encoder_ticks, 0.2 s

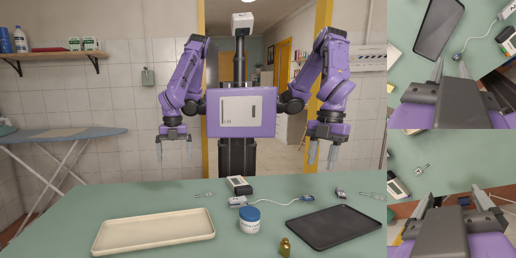R joints 163 -13 -8 120 34 -54 -13, 432 -258 130, 0 -1 -100, 17 -99 1, 94. L joints 155 17 14 107 -5 -55 -9, 500 199 144, 7 -13 -99, -67 -74 5, 39. Torso joints 672. Base. Camera 1096 -87 379, -97 -14 -21, -14 99 -4
3902,1902,1962,3411,2431,1435,1902,94,3806,2238,2209,3266,1995,1420,1941,39,672,0,0,2048

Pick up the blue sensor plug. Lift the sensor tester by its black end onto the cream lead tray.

3894,1907,2090,3398,2375,1471,2016,94,3789,2287,2213,3311,1930,1481,1843,39,672,0,0,2048
